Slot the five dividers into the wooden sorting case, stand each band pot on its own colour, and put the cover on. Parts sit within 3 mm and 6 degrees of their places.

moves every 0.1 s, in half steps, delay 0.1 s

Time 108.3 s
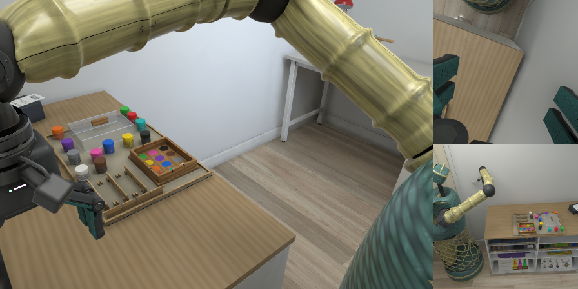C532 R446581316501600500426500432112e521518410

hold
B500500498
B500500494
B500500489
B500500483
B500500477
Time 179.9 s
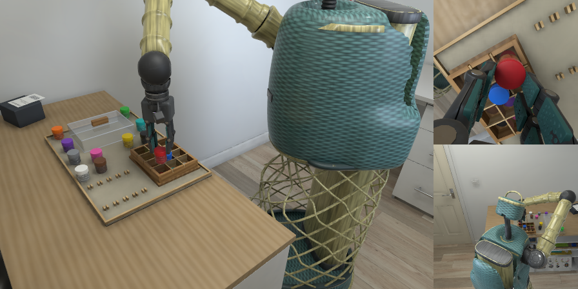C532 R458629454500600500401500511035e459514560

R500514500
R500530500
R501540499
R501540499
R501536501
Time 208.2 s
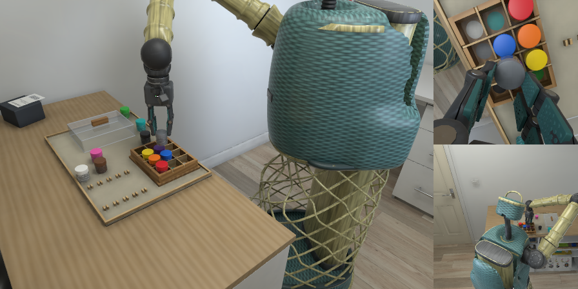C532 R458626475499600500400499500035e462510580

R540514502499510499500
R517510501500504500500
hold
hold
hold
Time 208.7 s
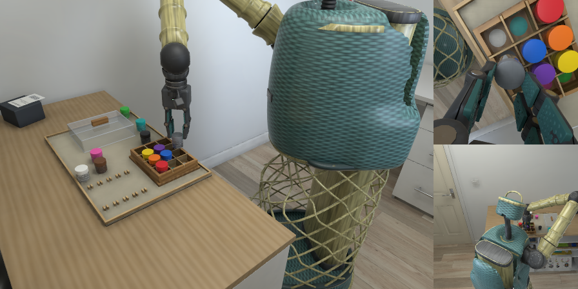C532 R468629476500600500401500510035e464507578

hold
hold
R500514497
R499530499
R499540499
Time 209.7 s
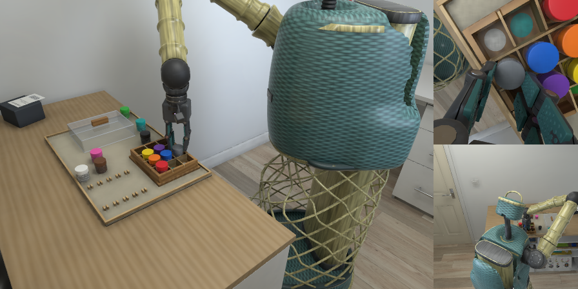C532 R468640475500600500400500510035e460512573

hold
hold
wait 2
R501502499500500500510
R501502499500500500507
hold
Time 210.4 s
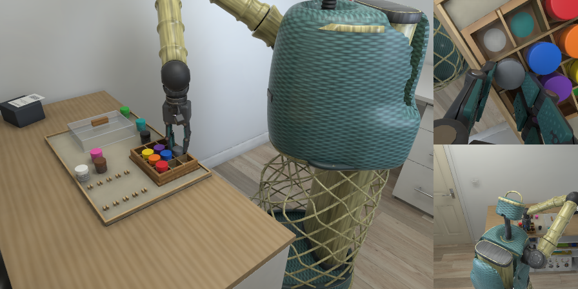C532 R468641475500600500400500510036e460513572

hold
R500490500
R500478500
R494462508
R482450524
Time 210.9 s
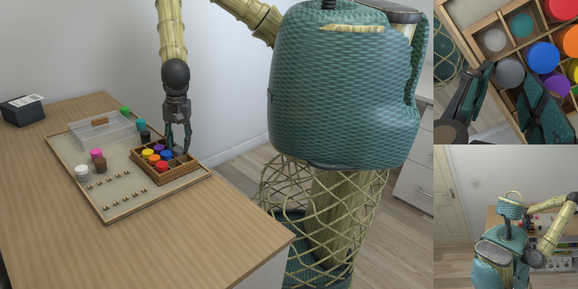C532 R468639475500600500400500510043e461512573

R463452546500502500508
R447470566
R436484581
R433490584
R433492584
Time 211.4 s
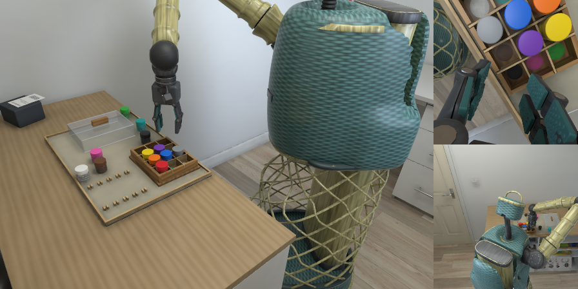C532 R457630489500600499401500511051e465510593

R434496583
R433498584
R433500584
R434500583
R433502584503502500500
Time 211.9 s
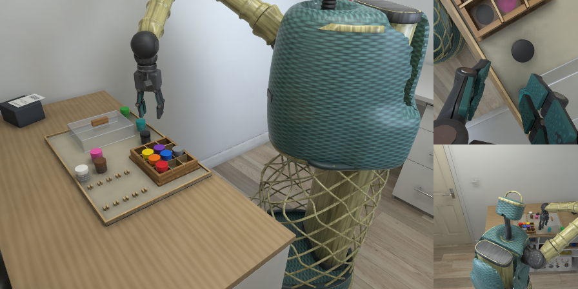C532 R439629512500600499401500511051e469516615

R432506583
R433510584
R434514583
R436520581
R436526579501502501500
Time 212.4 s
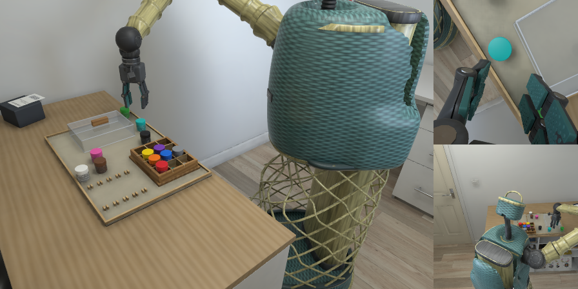C532 R421631535501600500401501512051e474524631

R439530573
R451530560
R468524539
R483514520
R493504507
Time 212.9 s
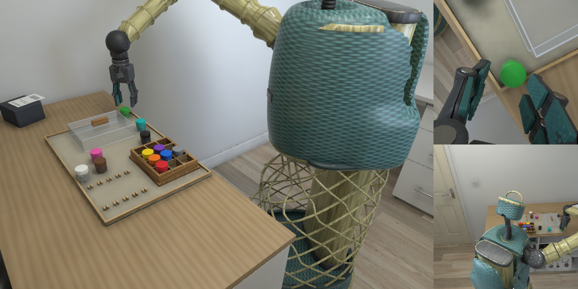C532 R407639552501600500401501512051e475531638

hold
hold
R501514499
R501526499
R500524500
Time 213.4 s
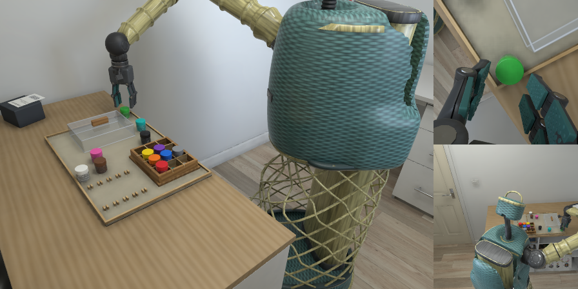C532 R406641553500600500401500512051e475532638

R500512500
R501504499
hold
hold
R500500500500500500480
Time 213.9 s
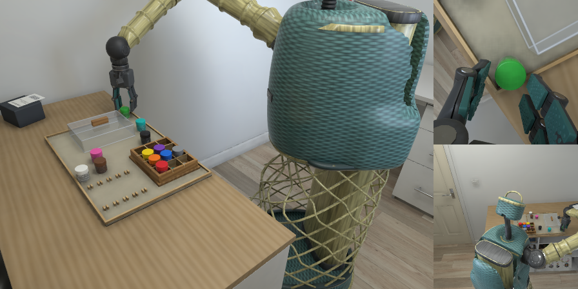C532 R406644553500600500401500512051e474534638

hold
hold
R500500500500500500491
R500496497
R502484496
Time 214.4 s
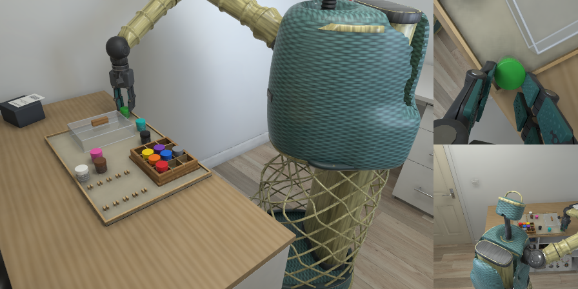C532 R406644553500600500401500512035e474534638

R505470490
R515452468
R526438442
R531438421
R538448410
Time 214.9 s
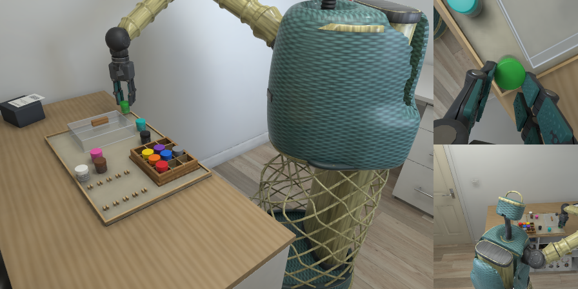C532 R410632545500600500401499512035e475528635

R541460405
R541470402499498499500
R544482399
R544490399
R544496399
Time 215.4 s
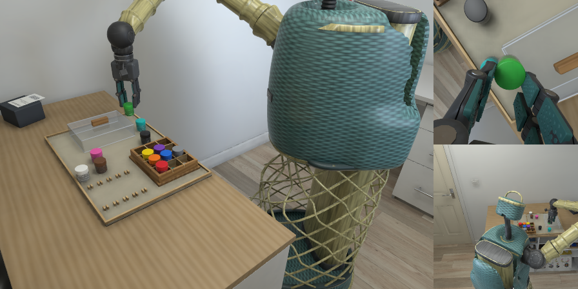C532 R421624519500600501401500512035e470519620

R543500398
R543506398
R543510398499498501500
R542516403
R539520412
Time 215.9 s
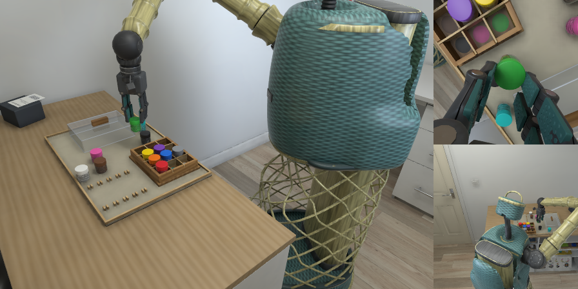C532 R432625491500600501401500511035e463515597

R528518435499500499500
R517514458
R508506482
hold
R500498500
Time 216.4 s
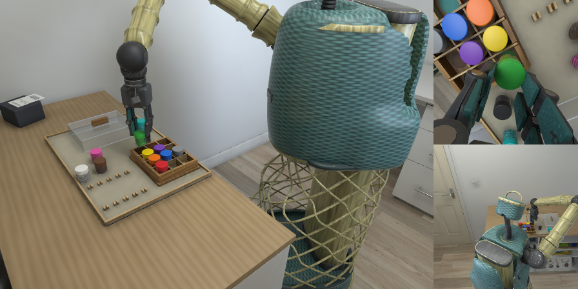C532 R438629479500600500401500511035e460515583

hold
hold
hold
R500516500
R501532499
R501540499
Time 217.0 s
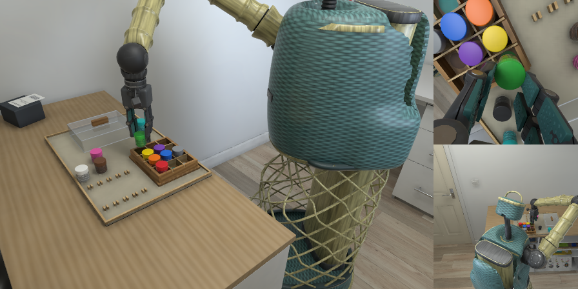C532 R438631479500600500401500511035e459516583

R500540500
R500538500e491512487
R500532500
R500522497
R500512500
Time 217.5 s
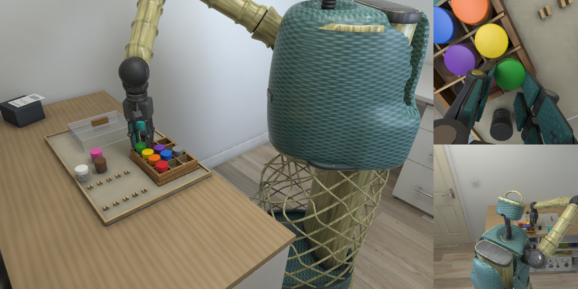C532 R438641479500600500401500511035e456520580

hold
hold
R500502500500500500510
R500502500500500500508
R500502500
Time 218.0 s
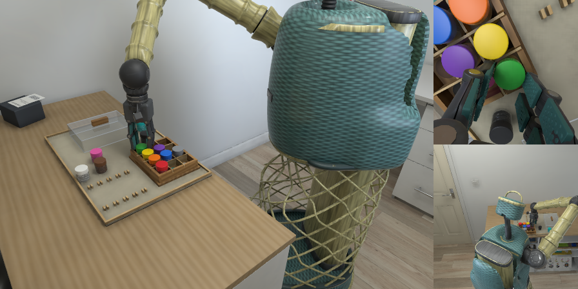C532 R438642479500600500401500511045e456521580

hold
R501498499
R500486500
R500470500
R494446500
R482434498500500500508
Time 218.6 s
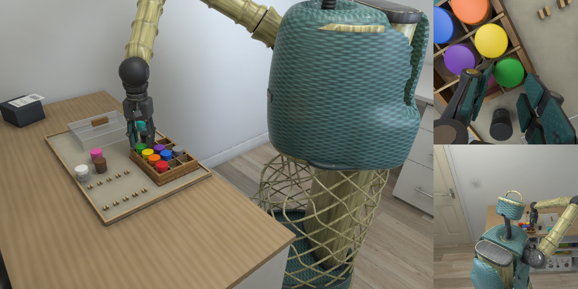C532 R438639479500600500401500511043e457519580

R447454491
R414488488
R397508484501502499500
R396514483
R407524486
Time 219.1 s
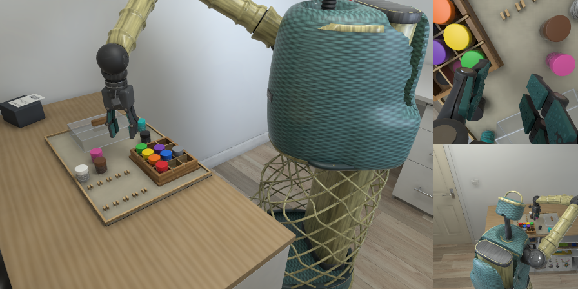C532 R421631476501600500401501511051e456521580

R420536488500502503500
R444540491
R468530494
R487514498
R497504500
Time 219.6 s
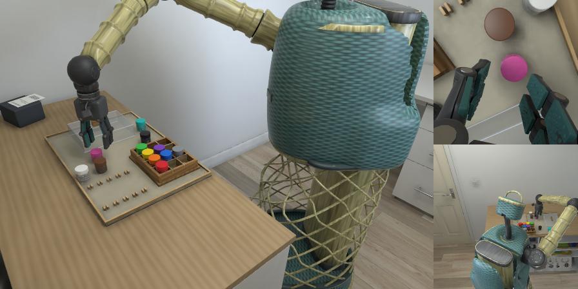C532 R403639474501600500401501512051e450532573

hold
hold
R499514499
R497526497
R497524497
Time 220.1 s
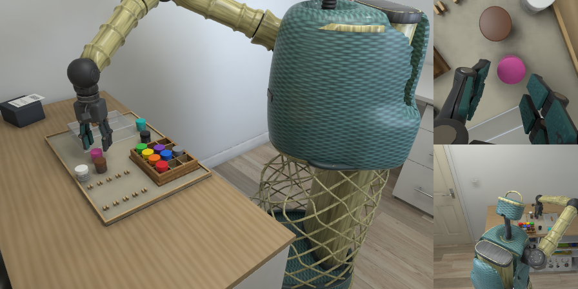C532 R403641474500600500401500512051e450533573

R499512499
R500504500
hold
R500502500500500500479
R501500499
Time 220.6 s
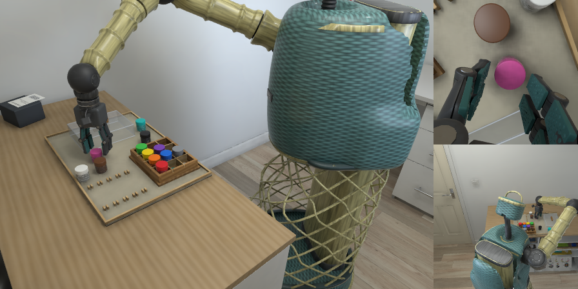C532 R402644473500600500401500512051e449535572

hold
hold
R500498500
R506486500
R514470504500500500490
R535450509e520458520
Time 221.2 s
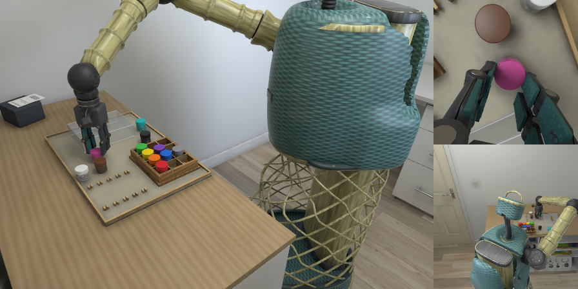C532 R403643473500600500401500512036e449534572

R557438516e528444531
R579442523e532442539
R593456527500498497500e532448541
R600476528
R603488529
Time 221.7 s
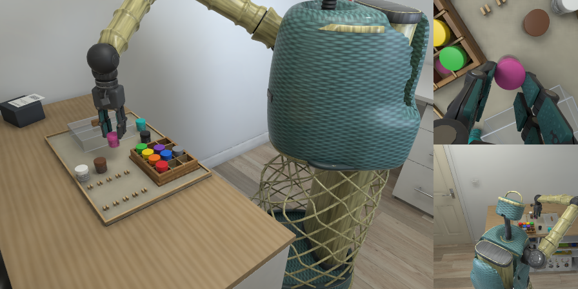C532 R419629478499600500401499512035e456521581

R602498527501498499500
R593504527
R571506520
R546504513
R521502505
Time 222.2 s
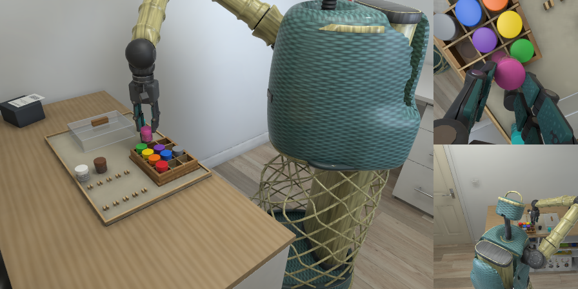C532 R444629485499600500401499511035e463512588

hold
hold
hold
R500500500
R500508500
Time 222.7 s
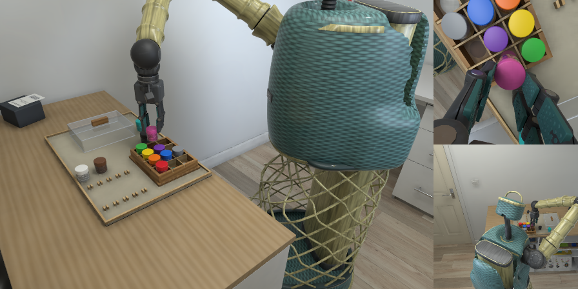C532 R446629486500600500401500511035e463512589

R500524500
R500536497
R500538497
R501536499
R500534500
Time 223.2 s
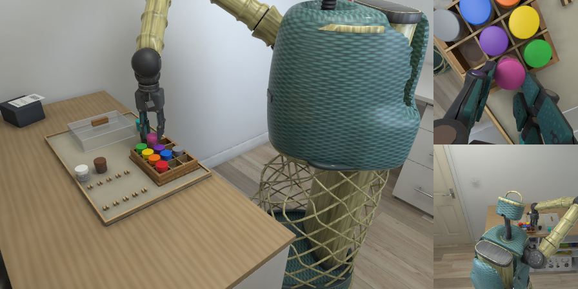C532 R446636485500600500401500511035e461515587

R500528500
R500518500
R501508499
hold
hold
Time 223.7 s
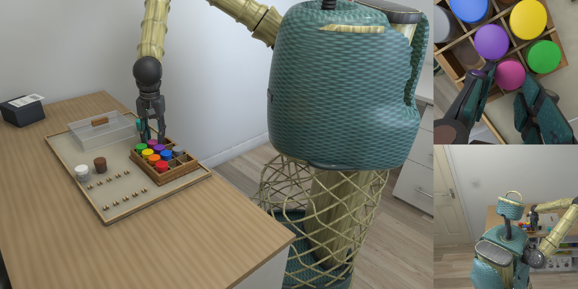C532 R446642485500600500401500511035e459517585

hold
R500500500500500500510
R500500500500500500508
hold
hold
R500492500
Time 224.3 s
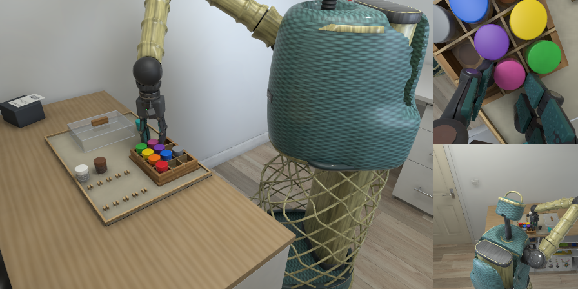C532 R446642485500600500401500511044e459517585

R500476500
R491462492
R471456480
R447466462500500500507
R422486446
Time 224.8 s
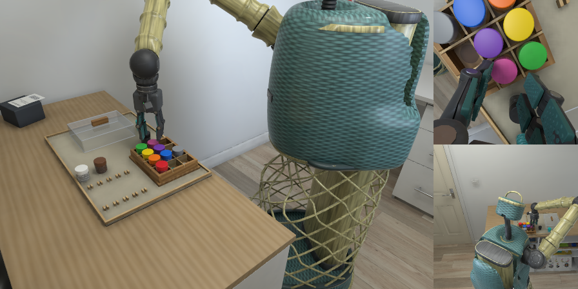C532 R443635484500600500401500511044e460515586

R410500438500502500500
R407506435
R410512438
R414522440499502501500
R430528452
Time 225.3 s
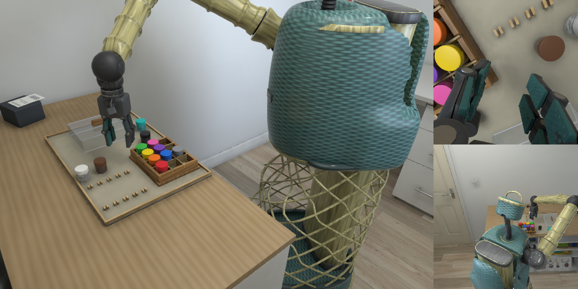C532 R421634468501600500401501512051e453525571

R452526468
R475516484
R492508494
hold
hold
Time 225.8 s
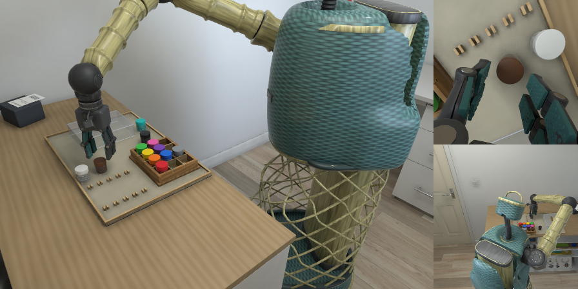C532 R409639460500600500401500512051e450533563

hold
hold
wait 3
R500512503e499500496
R498526504
R499524501
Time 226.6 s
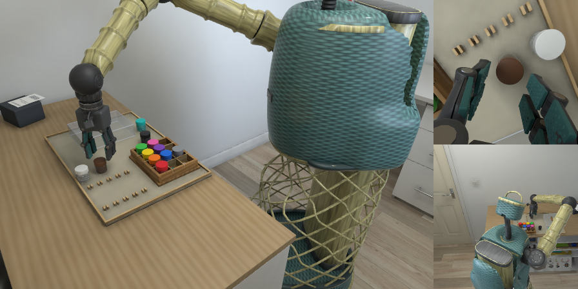C532 R409640461500600500401500512051e450532562

R500512500
R501504499
R503502500500500500480
R500500500
hold
